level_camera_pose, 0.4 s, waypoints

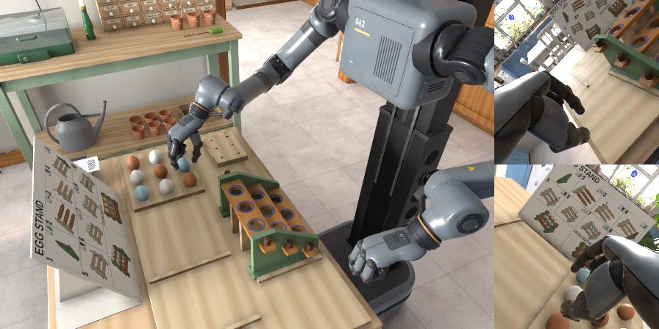R -195 667 834, -7 98 -17, -81 -15 -56, 29, tips 16 15 123, 26 77 125, 6 44 75, -13 40 66. L 231 658 446, -13 99 -3, 98 13 14, 10, tips 17 -27 123, 25 -64 125, 6 -44 75, -13 -40 66. Base. Camera 812, -1 63 77, 100 2 0
R451667458493598483419485444029t500500500i500500500m500500500r500500500 L558664361487599497598513514010t500500500i500500500m500500500r500500500 B500500500

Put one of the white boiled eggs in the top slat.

R433676462485597480440475424029 Li500499500
